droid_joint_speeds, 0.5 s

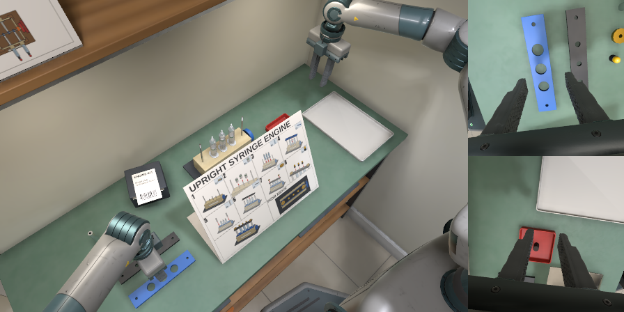R joints 108 38 -110 73 -74 86 -68, 718 -323 221, 0 0 -100, -98 -18 0, 38. L joints 106 74 -116 126 -93 79 -28, 448 406 95, 0 0 -100, 98 19 0, 60. Torso joints 680. Base. Camera 138 333 977, 49 -27 -83, -49 -87 0

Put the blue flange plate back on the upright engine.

[0.00, 0.00, 0.00, 0.01, 0.00, 0.00, 0.00, 0.70, -0.09, -0.04, -0.12, -0.03, -0.14, -0.16, 0.03, 0.53, 0.001, 0.000, 0.000, 0.000]
